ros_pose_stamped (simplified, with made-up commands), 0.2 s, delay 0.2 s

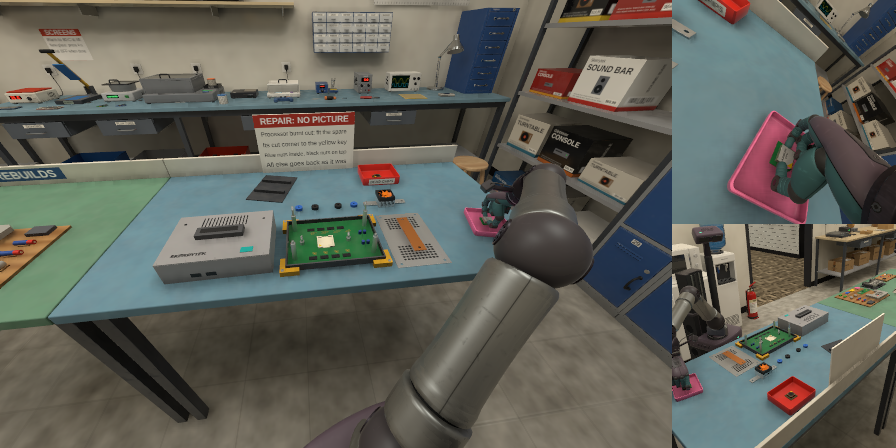R 400 -577 870, 0 0 -100, 85 -53 0, 11, tips 18 29 106, 18 66 107, 6 43 68, -10 40 60, -21 39 55. Base. Head -24 37. Camera 20 116 1341, 73 -32 -61, -41 -91 0
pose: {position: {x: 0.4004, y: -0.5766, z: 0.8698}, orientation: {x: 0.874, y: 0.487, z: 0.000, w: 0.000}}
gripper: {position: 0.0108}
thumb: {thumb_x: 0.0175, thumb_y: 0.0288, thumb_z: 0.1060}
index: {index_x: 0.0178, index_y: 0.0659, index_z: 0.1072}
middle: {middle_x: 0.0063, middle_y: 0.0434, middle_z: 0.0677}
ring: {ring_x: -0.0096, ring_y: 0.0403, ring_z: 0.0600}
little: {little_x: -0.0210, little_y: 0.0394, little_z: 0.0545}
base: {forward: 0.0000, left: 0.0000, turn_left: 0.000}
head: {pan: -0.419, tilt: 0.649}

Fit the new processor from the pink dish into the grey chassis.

pose: {position: {x: 0.4004, y: -0.5763, z: 0.8922}, orientation: {x: 0.874, y: 0.487, z: 0.000, w: 0.000}}
gripper: {position: 0.0000}
thumb: {thumb_x: 0.0177, thumb_y: 0.0346, thumb_z: 0.1036}
index: {index_x: 0.0179, index_y: 0.0599, index_z: 0.1049}
middle: {middle_x: 0.0063, middle_y: 0.0444, middle_z: 0.0638}
ring: {ring_x: -0.0095, ring_y: 0.0413, ring_z: 0.0570}
little: {little_x: -0.0212, little_y: 0.0408, little_z: 0.0512}
base: {forward: 0.0001, left: -0.0003, turn_left: 0.000}
